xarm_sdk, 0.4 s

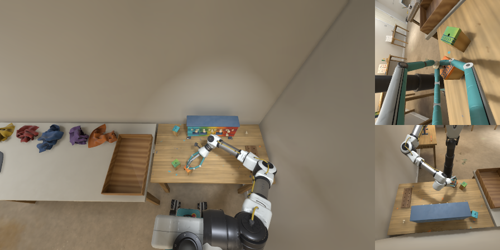R 394 23 919, -53 64 -55, 34 -43 -83, 15, tips 0 -15 199, 11 6 199, -12 6 199. Base. Camera 46 -2 2039, 54 4 -84, 8 -100 0
arm.set_servo_cartesian([394.1, 23.0, 918.9, -123.6, 0.5, 39.0])
arm.set_gripper_position(71)
arm.move_thumb(0.0, -15.2, 198.7)
arm.move_index(11.3, 5.8, 198.9)
arm.move_middle(-11.8, 5.9, 198.5)
base.move(0.0, 0.0, 0.0)

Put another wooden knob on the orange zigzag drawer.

arm.set_servo_cartesian([392.0, 27.1, 913.0, -123.6, 0.4, 39.0])
arm.set_gripper_position(3)
arm.move_thumb(0.0, -8.5, 196.3)
arm.move_index(10.0, 1.5, 197.8)
arm.move_middle(-10.4, 1.6, 197.4)
base.move(-0.1, 0.0, 0.0)
